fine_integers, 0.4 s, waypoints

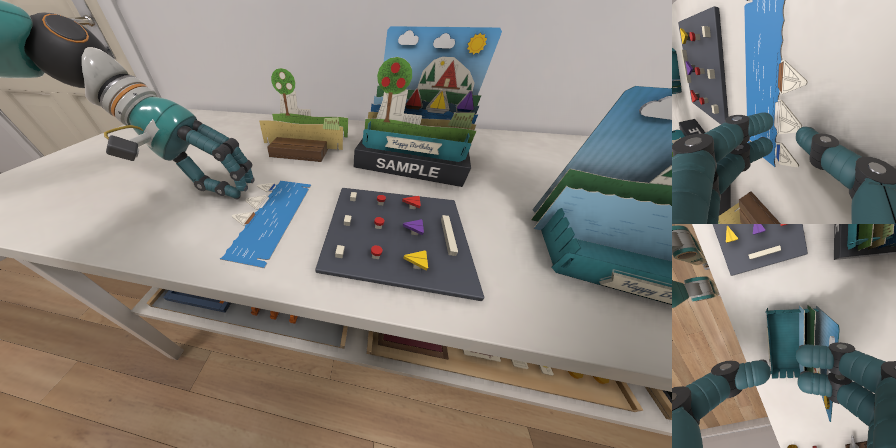R 440 -216 275, 0 0 -100, 98 -20 0, 19, tips 0 -19 129, 12 17 130, -12 17 131. L 461 232 31, 0 -71 -71, 1 71 -71, 18, tips 0 19 145, 12 -17 147, -12 -17 146. Base. Head 11 43. Camera 189 16 230, 72 14 -68, 19 -98 0
44033,-21629,27477,24362,19807,-82,1862,0,-1858,12934,1151,1680,13015,-1152,1747,13068,46062,23248,3121,-114,-29027,12010,1824,0,1852,14546,1152,-1692,14656,-1152,-1672,14645,0,0,0,1933,7483

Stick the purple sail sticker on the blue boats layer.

44031,-21630,27466,24363,19806,-87,1846,0,-1877,12939,1151,1691,13008,-1152,1767,13081,46130,26711,6180,-113,-29011,12014,2460,0,2144,14540,1151,-2000,14656,-1151,-2067,14661,-2,-2,-1,1940,7475
